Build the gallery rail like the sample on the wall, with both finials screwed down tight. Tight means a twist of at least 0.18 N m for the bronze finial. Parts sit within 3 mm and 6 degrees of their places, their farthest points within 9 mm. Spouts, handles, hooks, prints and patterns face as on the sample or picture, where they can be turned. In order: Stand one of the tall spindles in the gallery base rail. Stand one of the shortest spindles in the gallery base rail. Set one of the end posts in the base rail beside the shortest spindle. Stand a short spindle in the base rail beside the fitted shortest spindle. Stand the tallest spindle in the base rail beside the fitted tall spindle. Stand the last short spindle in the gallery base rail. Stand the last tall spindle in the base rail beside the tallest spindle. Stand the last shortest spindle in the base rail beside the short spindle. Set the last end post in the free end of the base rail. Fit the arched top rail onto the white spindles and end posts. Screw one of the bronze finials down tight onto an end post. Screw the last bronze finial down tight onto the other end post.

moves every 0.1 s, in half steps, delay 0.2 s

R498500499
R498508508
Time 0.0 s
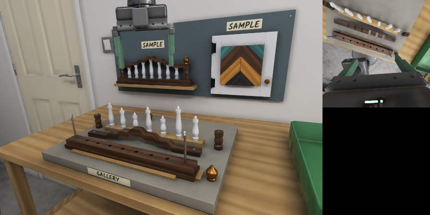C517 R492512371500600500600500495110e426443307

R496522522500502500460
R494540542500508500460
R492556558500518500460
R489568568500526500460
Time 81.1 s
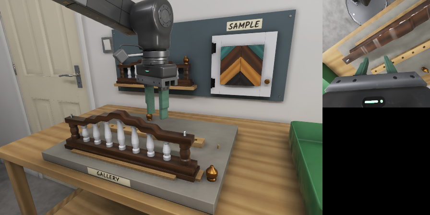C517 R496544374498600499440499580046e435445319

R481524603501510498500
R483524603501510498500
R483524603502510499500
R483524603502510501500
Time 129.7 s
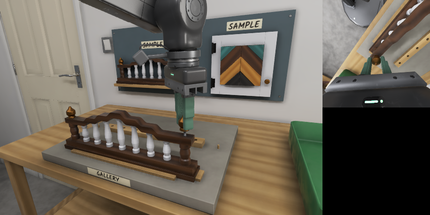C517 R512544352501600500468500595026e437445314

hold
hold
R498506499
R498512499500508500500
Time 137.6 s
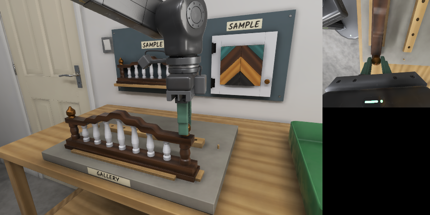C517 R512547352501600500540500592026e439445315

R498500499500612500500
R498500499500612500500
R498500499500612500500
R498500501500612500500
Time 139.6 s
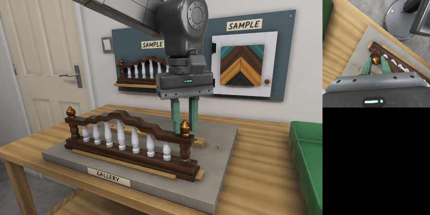C517 R512547352500600501401500488026e439445315

R498500499500604500500
R498500499500566500500
R498500499500524500500
hold
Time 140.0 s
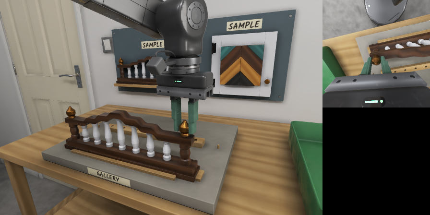C517 R512547352500600501421500561032e439445315

hold
R498498499
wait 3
R498500499500454500500
R498500499500406500500
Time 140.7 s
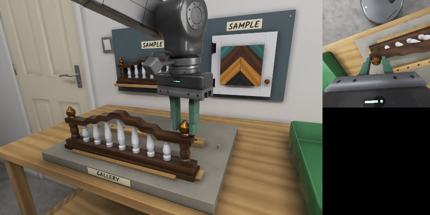C517 R512547352500600501423500564033e439445315

R498498499500390500500
R498498499500390500500
R498498499500388500500
R498500499500388500500
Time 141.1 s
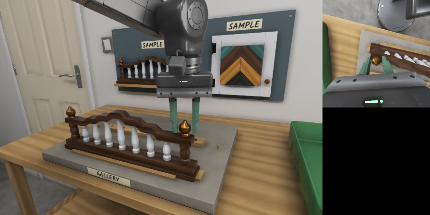C517 R512547352500600501400500504033e439445315

R498500499500388500500
R498498499500390500500
R498498499500390500500
R498498499500388500500
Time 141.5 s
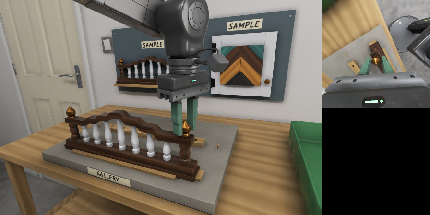C517 R512547352499600500430500429033e439445315

R498500499500388500500
R498500499500388500500
R498498499500388500500
R498498499500390500500
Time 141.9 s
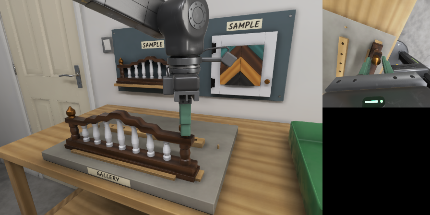C517 R512547352499600500506500400033e439445316

R498498499500390500500
R498500501500388500500
R498500501500388500500
R498498499500390500500
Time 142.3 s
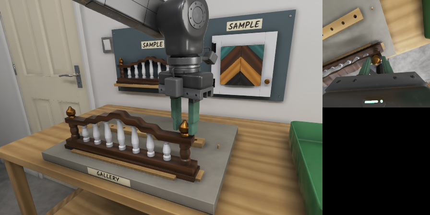C517 R512547352499600499578500438033e439445316

R498498499500390500500
R498498499501388498500
R498500499501388498500
R498498499500388500500
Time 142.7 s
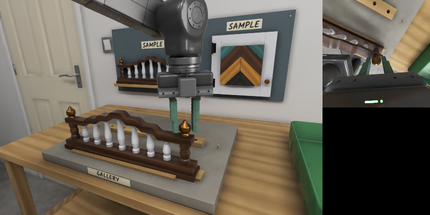C517 R512547352500600499599500516033e439445316

R500498500500390500500
R500498500500390500500
R498500499500388500500
R498500499500388500481
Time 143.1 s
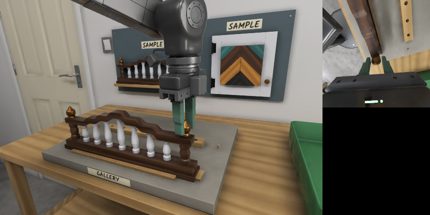C517 R512547352501600500554500584033e439445315

R498498499500388500500
R498498499501396498500
R498498499501436498500
R498498499500478500500
